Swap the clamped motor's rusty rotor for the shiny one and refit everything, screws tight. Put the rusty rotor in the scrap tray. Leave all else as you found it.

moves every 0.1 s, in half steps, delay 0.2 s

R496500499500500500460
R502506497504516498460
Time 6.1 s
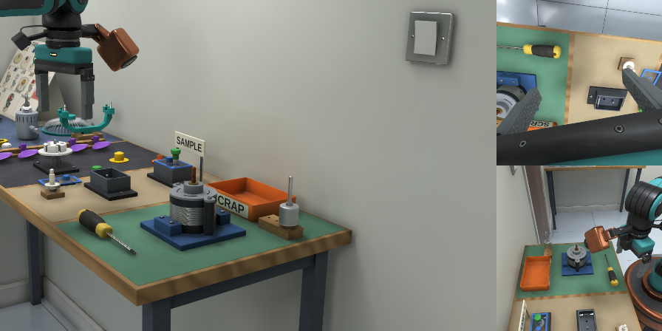C515 R415553556500600500415500553110

R507514493510540492460
R518526488516572484461
R527538482518600476500
R533552476518616469500
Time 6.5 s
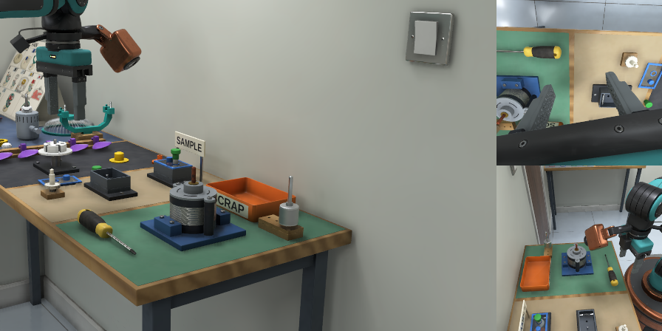C515 R417555555503600504426500568051

R535562473516624465500
R533572469508624462500
R532580466502624461500
R532590463495624461500
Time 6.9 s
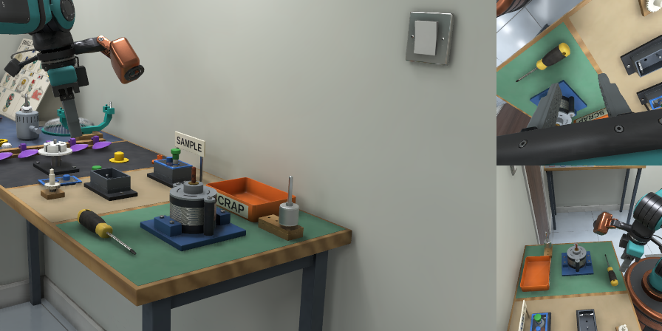C515 R423564551524597503485500599051

R529600460489626462500
R525600459484618466500
R518588466483598474500
R511562476485570483500
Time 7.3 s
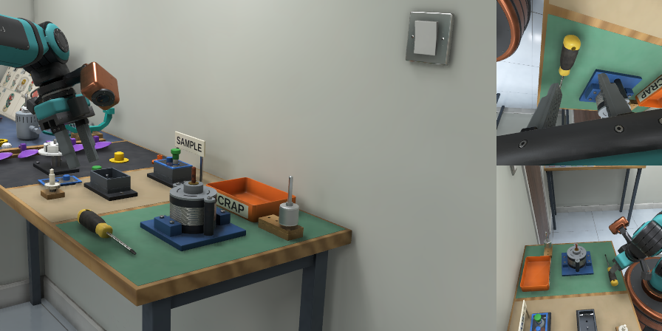C515 R428580544538590477553500585051

R504534483489540491500
hold
hold
hold
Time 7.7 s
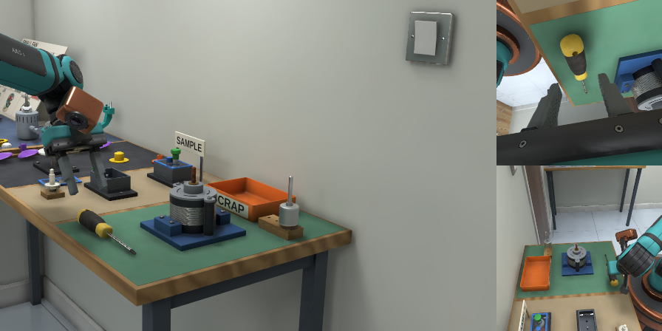C515 R430588541534585459577499564051

hold
hold
R497500501
R494500501
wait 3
